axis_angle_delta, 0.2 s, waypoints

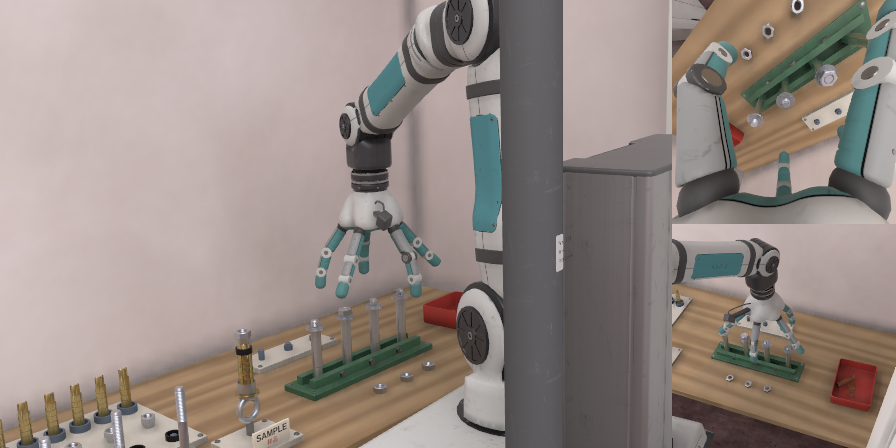R 427 -191 962, 0 0 -100, 100 -7 0, 158, tips 0 -85 147, 113 -37 129, 51 71 147, -51 71 147, -111 -36 131. Camera -417 850 1337, 65 -73 -20, -76 -65 -5

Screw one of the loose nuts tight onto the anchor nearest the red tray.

position: -2.1 -0.6 0.0; gripper: 12.9; thumb: 0.0 1.3 0.0; index: 0.0 0.0 0.0; middle: -1.0 -1.3 -0.1; ring: 1.0 -1.3 -0.1; little: -0.1 -0.1 -0.1
